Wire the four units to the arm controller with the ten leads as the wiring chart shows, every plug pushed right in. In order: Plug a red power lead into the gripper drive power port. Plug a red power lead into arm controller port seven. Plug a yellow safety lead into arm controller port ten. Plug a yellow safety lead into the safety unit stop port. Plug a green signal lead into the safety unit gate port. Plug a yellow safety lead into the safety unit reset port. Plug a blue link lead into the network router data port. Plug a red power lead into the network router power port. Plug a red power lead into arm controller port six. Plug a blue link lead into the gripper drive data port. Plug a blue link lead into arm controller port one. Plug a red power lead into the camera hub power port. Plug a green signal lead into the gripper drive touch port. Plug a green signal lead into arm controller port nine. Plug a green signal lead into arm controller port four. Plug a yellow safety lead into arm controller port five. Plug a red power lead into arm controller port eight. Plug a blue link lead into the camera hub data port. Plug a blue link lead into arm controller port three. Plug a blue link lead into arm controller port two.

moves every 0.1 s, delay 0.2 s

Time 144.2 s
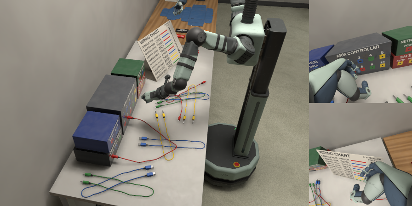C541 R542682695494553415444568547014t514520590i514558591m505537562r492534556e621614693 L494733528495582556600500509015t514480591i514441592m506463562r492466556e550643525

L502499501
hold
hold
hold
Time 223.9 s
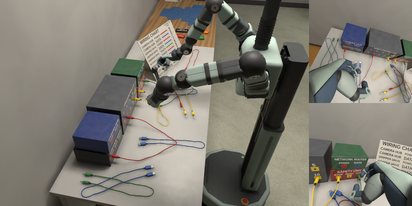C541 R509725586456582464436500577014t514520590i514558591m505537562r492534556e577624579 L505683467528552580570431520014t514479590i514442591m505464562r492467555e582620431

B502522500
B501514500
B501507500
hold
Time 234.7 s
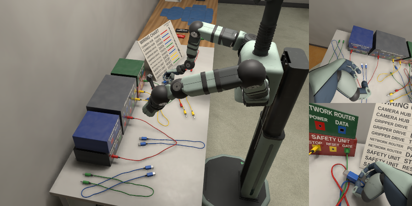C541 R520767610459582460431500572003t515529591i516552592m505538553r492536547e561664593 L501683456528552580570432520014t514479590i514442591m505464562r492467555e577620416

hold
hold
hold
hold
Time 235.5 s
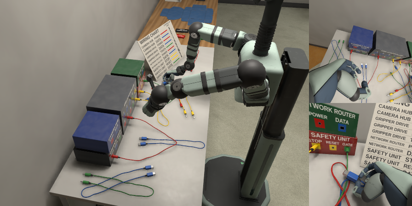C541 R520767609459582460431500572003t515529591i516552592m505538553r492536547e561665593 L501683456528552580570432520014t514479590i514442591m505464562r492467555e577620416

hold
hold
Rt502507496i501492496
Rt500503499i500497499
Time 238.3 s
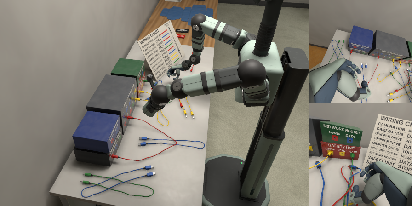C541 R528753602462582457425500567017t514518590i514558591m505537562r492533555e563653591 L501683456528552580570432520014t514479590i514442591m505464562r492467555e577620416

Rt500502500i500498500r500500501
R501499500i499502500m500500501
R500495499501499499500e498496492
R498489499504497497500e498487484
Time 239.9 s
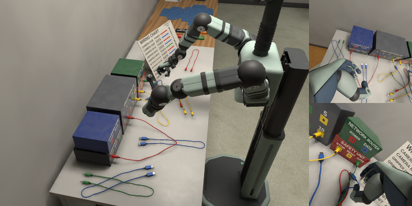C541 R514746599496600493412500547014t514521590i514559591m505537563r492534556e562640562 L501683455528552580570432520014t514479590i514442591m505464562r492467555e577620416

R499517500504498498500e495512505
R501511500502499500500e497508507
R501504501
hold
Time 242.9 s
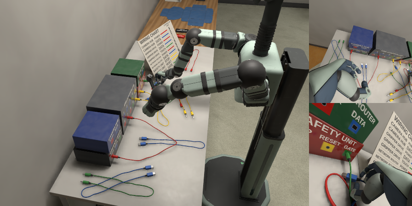C541 R506766611467594507448476582011t515523591i515556592m505537562r491534555e555664572 L501683455528552580570432520014t514479590i514442591m505464562r492467555e577620416

R501501500t500505500i501495500
hold
Ri501495500
Ri500495500
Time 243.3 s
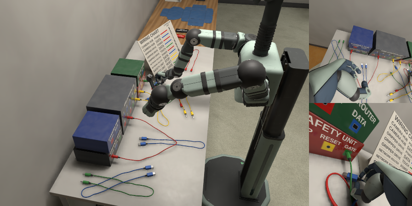C541 R506767611467594507448476582005t515527591i515552592m505537562r491534555e555665571 L501683456528552580570432520014t514479590i514442591m505464562r492467555e577620416

Rt500501500i500495500
Rt499502500i500495500
Rt500503500i501495500
Rt500499499i500499499
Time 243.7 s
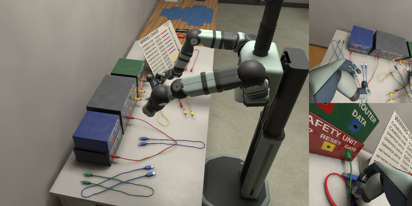C541 R506767611467594507448476582001t515528591i515548592m505537562r491534555e555665571 L501683455528552580570432520014t514479590i514442591m505464562r492467555e577620416

Rt501503498i501496497m500500499
Rt501509496i502491495m500500497r500500498
Rt501511495i502489494
R502499501500501500500m500500497r500500497
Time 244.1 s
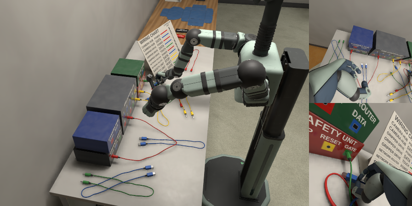C541 R506767611467594507448476582000t515528590i516546592m505537562r491534555e555665571 L501683455528552580570432520014t514479590i514442591m505464562r492467555e577620416

R503499501499504501500t501508497i500493496m500500497
R504499501499508502500r500500498
R505498502498512503500t502509496i502492495m500500497r500500498
R504498501498509502500i502491494r500500498
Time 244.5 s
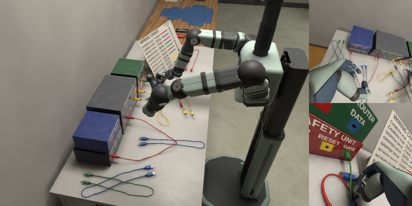C541 R506767611467594507452476584000t514533589i516542591m505537558r491534552e555665572 L501683455528552580570432520014t514479590i514442591m505464562r492467555e577620416

Rm500500498r500501498
Rt502509495m500500498r500501498
R501499501500499500500m500500498r500501498
R500499501501495499500m500501498r500501498
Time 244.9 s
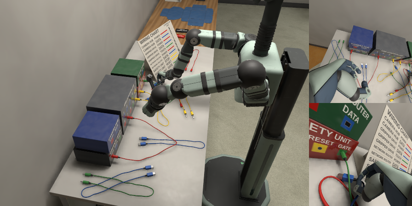C541 R507766611465593509461477589000t514533590i516542591m506537555r491534549e555665572 L501683455528552580570432520014t514479590i514442591m505464562r492467555e577620416

R499498501502492498500
R498498501502491498500r500501499
R498498502501492499500i502492494
Rt501503498i500498497m500499502r500500502
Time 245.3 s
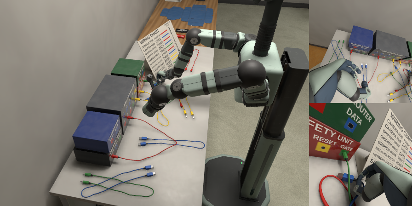C541 R506766611467594508453476585000t514533590i516542591m506538553r491535547e555664572 L501683456528552580570432520014t514479590i514442591m505464562r492467555e577620416

R501499501500498500500t501495502i499508500m500499504r501498505
Rt500490502i498514501m500499508r500499506
Rt500490502r500499505
Rt500494500r500499504
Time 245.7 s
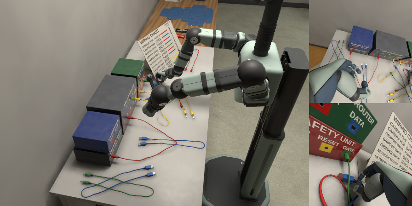C541 R506766611467594507448476582000t515531590i516546591m506537556r492534551e555664572 L501683456528552580570432520014t514479590i514442591m505464562r492467555e577620416

Rt500498499i500502500m500500502
Rr500500501
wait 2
R501502499498499500500
R501503498495497499500
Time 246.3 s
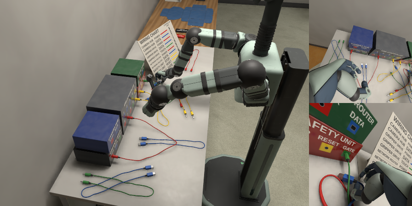C541 R506766611467594507448476582010t514523590i515555592m506536562r492534555e555663572 L501683456528552580570432520014t514479590i514442591m505464562r492467555e577620416

R501504498494496499500
R501504499496497500500
R501504500
R500504500
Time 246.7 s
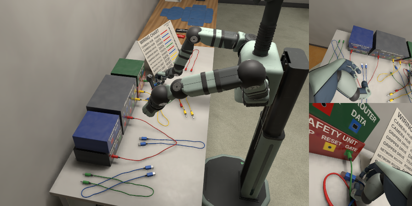C541 R506767610468595499444482581010t514524590i515555592m506536562r492534555e556663574 L501683456528552580570432520014t514479590i514442591m505464562r492467555e577620416

R501502500499500500500
Rt500499500
hold
R501500501
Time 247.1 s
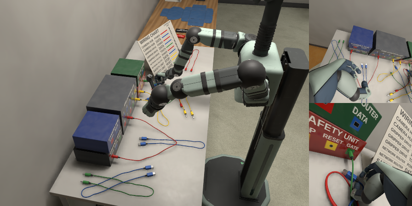C541 R506769610468595498444483581010t514524590i515555592m506536562r492534555e555664575 L501683455528552580570432520014t514479590i514442591m505464562r492467555e577620416

hold
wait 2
R501502500498499502500
R501504500495498504500
R501505501494498504500
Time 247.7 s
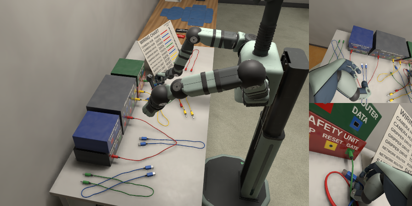C541 R506769610468595498444483581010t514523590i515555592m506536562r492534555e556664575 L501683456528552580570432520014t514479590i514442591m505464562r492467555e577620416

R501505501495498504500
R502503501497499503500t500499501
hold
hold
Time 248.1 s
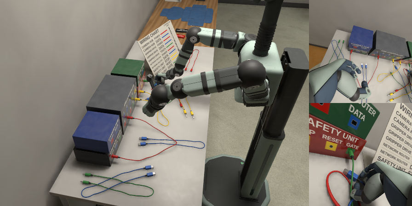C541 R505771610463592490442486580010t515523590i515555592m506536562r492534555e556665579 L501683456528552580570432520014t514479590i514442591m505464562r492467555e577620416

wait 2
Rt499502500i500498500
Rt499505500i500495500
Ri500495500
Ri501495500
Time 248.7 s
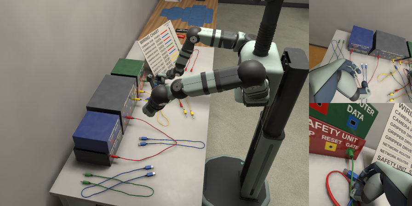C541 R505771610462592488442486580010t515523591i515555592m506536562r492534555e556666579 L501683455528552580570432520014t514479590i514442591m505464562r492467555e577620416

Ri501495500
Rt500503499i501495500
Rt500504499i500500499
hold
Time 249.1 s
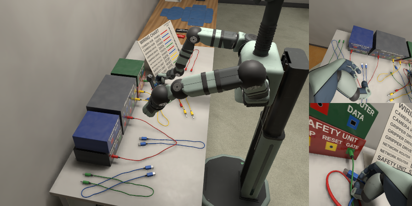C541 R505771610462592488442486580005t515526592i515549592m506536562r492534555e556666579 L501683455528552580570432520014t514479590i514442591m505464562r492467555e577620416

Rt499505499
Rt499505499
Rt499505499
hold
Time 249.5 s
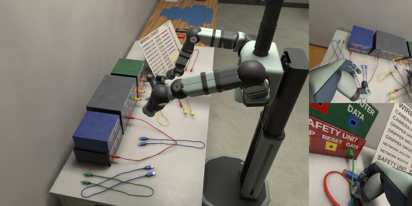C541 R505771610462592488442486580002t515528591i515549591m506536562r492534555e556666579 L501683455528552580570432520014t514479590i514442591m505464562r492467555e577620416

Rt499500500
Rt500503498i501496498m500500499r500500499
Rt500507496i501492496m500500497r500500497
Rt501509495i502491496
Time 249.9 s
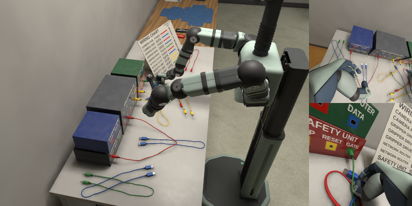C541 R505771610462592489442486580000t515531591i515550591m506536562r492534555e556666579 L501683455528552580570432520014t514479590i514442591m505464562r492467555e577620416

Ri501493497m500500497r500500498
R502498501t501508496i501492496m500500497r500500498
R503496501500501500500r500500498
R504494502500505501500i501493497m500500497r500500498
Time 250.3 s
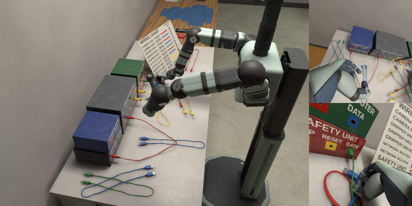C541 R505771610462592489442486580000t515532590i516547591m506536558r492534552e556666579 L501683456528552580570432520014t514479590i514442591m505464562r492467555e577620416

R505494502500509502500r500500498
R506496502500513503500m500500498r500501498
R507497502500517503500m500501498r500501498
R507498502500518503500
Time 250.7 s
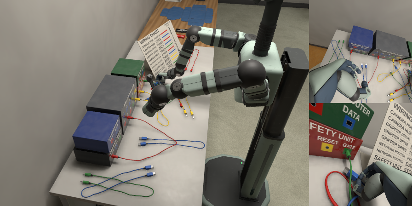C541 R507769610460591492448485584000t515533590i515547591m506536555r492534550e556664579 L501683456528552580570432520014t514479590i514442591m505464562r492467555e577620416

R506498502500518504500
R507497502500518504500i502492496m500501499r500501499
R509496501500517504500
R510495500500517504500
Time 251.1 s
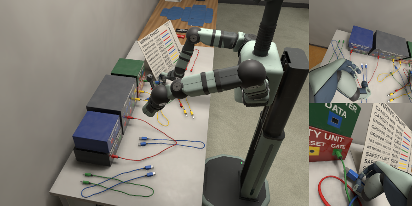C541 R509768612455589503473483595000t515533590i515547592m506537553r492535548e556666579 L501683456528552580570432520014t514479590i514442591m505464562r492467555e577620416

R510494500500516504500
R509490499500513504500t500506497i499494496r500501499
R508486498500509504500t500504498i499495497
R507483497500505504500
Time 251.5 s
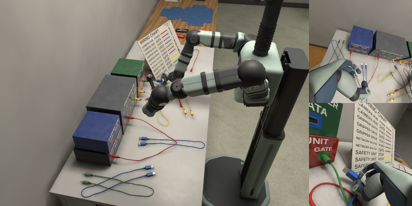C541 R513765612451586516502483598000t515533590i517547592m506538553r492536547e555668577 L501683455528552580570432520014t514479590i514442591m505464562r492467555e577620416

R506481497500502503500i501496498r500500501e501484495
R503479495500501502500m500499501
R501480493
R500481492500500501500
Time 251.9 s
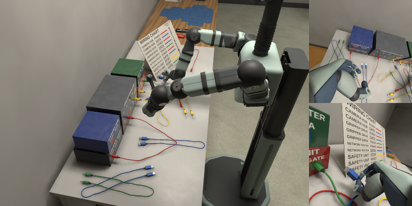C541 R515759611448583520510483598000t514533590i516547592m506538553r491537547e556664576 L501683456528552580570431520014t514479590i514442591m505464562r492467555e577620416

R499482492
R499485493
R499488495
R500493498
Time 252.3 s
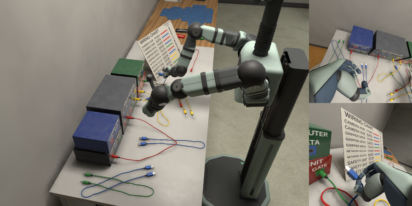C541 R515749607447583520510483598000t514533590i516547592m506537554r491537548e557655573 L501683455528552580570432520014t514479590i514442591m505464562r492467555e577620416

hold
hold
hold
hold
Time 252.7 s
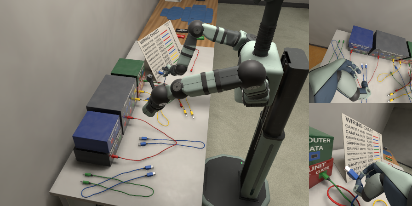C541 R514747606447583520510483598000t514533590i516547592m506537554r491537548e557654573 L501683455528552580570432520014t514479590i514442591m505464562r492467555e577620416

R501499500498501500500
R500498500494502499500
R499496501490502498500
R498494501486502498500
R498494501484503498500
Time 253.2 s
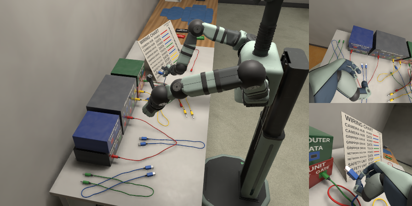C541 R514747605448584517512487598000t514533590i516547592m506537554r491537548e558652574 L501683455528552580570431520014t514479590i514442591m505464562r492467555e577620416

R497494500483503498500t501505497i501495497
R496494499483503499500t501504498i501496498m500501499
R496494499483503499500t501505498
R495493500483503500500i500496498
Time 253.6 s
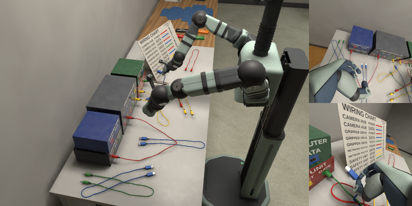C541 R513745605451587500516509598000t514533590i516547592m506537554r491537548e563645585 L501683456528552580570432520014t514479590i514442591m505464562r492467555e577620416

R495493500483503501500t500504498
R495494499482503501500m500499501
R494495499483503502500
R494495499483504503500
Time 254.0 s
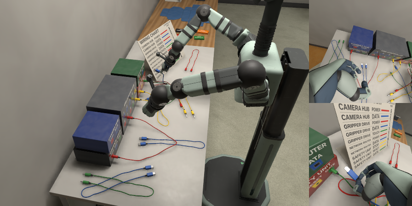C541 R510743603451585479520535592000t514533591i515547592m506538553r491537548e570641596 L501683456528552580570432520014t514479590i514442591m505464562r492467555e577620416

R495495499483503503500
R495495499483503504500t501504498i501497498
R495495499484503504500t501504498i501496498m500501500
R495496499484503505500t501505498i501495498m500501499r500500499
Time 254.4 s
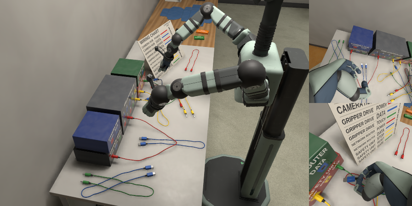C541 R507740602447575460523558578000t514535589i516544591m506537554r491537548e576642606 L501683456528552580570432520014t514479590i514442591m505464562r492467555e577620416

R495496499484503506500t501506497i501494497
R495496499484503506500t501507496i501493496
R495496499484503506500t501508495i501492495
R496497499484503507500t501504498i500496498m500500498r500501499
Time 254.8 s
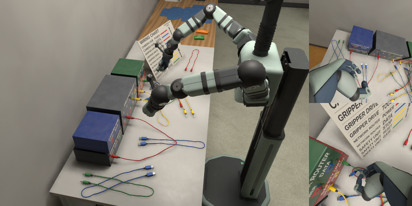C541 R503738600438556445521579557000t515535589i517544591m506538553r491537547e583648617 L501683456528552580570432520014t514479590i514442591m505464562r492467555e577620416

R497497499487503507500t500501500i499499500m500500499r500500499
R500498500493502504500m500499502r500499502
Rm500499504r500498503
Rm500499504r500499503
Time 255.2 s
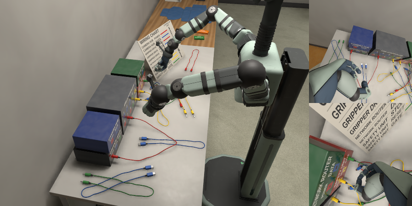C541 R501736600431538438515591539000t514535590i516544591m506538552r492537546e588653622 L501683456528552580570432520014t514479590i514442591m505464562r492467555e577620416

Rm500500502r500499502
R502500500502498500500t500499500i500502500m500500502r500499503
R502500500505497501500t500493500i499507500m499501503r500499504
R503501499509494501500t500489501i499510500m500500503r500499505
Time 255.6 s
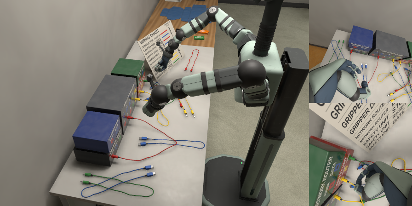C541 R501736599431537438515591538000t514535590i516544591m506537556r492535549e588653622 L501683456528552580570432520014t514479590i514442591m505464562r492467555e577620416

R504501498512491501500i499509500m500500503
R505501498514490502500t500494500m500500502
R505502497515490502500m500500504r500500501
R505502498515490502500
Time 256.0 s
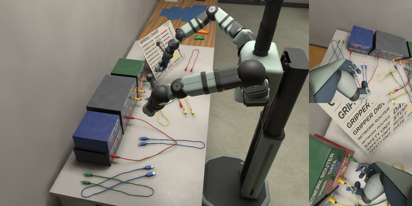C541 R502737599436544437509586550007t514526591i515554591m506537559r492534554e587651620 L501683456528552580570432520014t514479590i514442591m505464562r492467555e577620416

R505502498515490501500
R505503498514490501500
R504502497514490502500
R505502497515490502500
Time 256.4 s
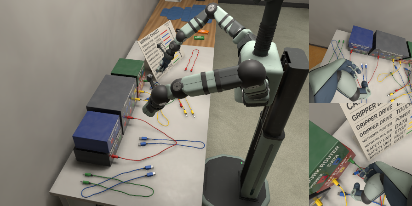C541 R504738598445557439498572569011t514523590i515556592m506537563r492534555e584647616 L501683456528552580570432520014t514479590i514442591m505464562r492467555e577620416

R505502497515490502500
R505503497515490501500
R505502497515490501500
R505502498514490502500
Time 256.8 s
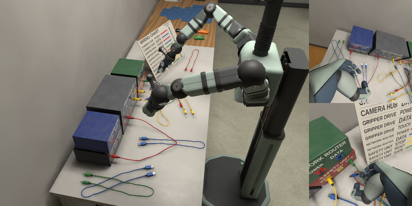C541 R506740597452569445484555582011t514523590i515556592m506537563r492534555e581644612 L501683456528552580570432520014t514479590i514442591m505464562r492467555e577620416

R505503498514490502500
R505503497515490502500
R505504497515490501500
R502505499514490501500
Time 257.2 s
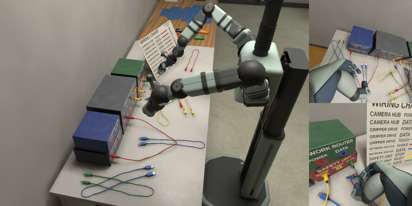C541 R508742597459579455469535589011t514523590i515556592m506537563r492534555e578641607 L501683456528552580570432520014t514479590i514442591m505464562r492467555e577620416

R500506501514489502500
R498507502514489502500
R497508503515490502500
R497509504515490502500
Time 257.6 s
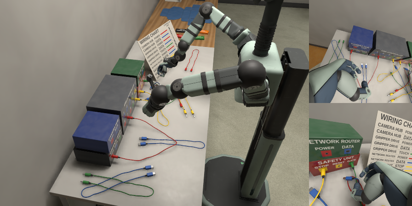C541 R509744597463587467454513588011t514523590i515556592m506537563r492534555e573641601 L501683455528552580570432520014t514479590i514442591m505464562r492467555e577620416

R496509504514490502500
R497509504514490502500
R497508504515490502500
R496508503515490502500
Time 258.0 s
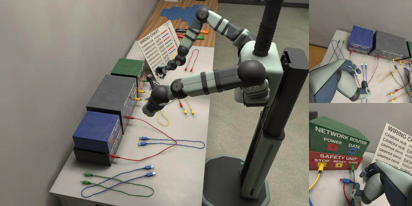C541 R507749599465592482440493580011t514523590i515556592m506537563r492534555e568645596 L501683456528552580570432520014t514479590i514442591m505464562r492467555e577620416

R497510503514490502500
R497510503513491502500
R496511503511492501500
R496514503508495501500
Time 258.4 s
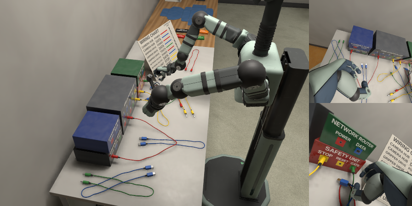C541 R505753601464593497429475566011t514523590i515556592m506537563r492534555e563650590 L501683456528552580570432520014t514479590i514442591m505464562r492467555e577620416

R495514502504498501500
R496511502
R498508501
hold
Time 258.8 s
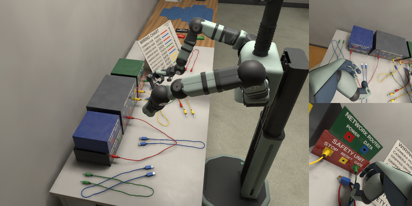C541 R502759602463593506424466556011t514523590i515556592m506537563r492534555e560658587 L501683456528552580570432520014t514479590i514442591m505464562r492467555e577620416

R501500501
hold
hold
R501503502
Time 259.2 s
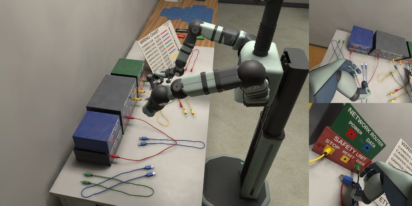C541 R501761602463593506424466556011t514523590i515556592m506537563r492534555e559659587 L501683456528552580570432520014t514479590i514442591m505464562r492467555e577620416

R500506503
R500507503
R500507502
R499507501
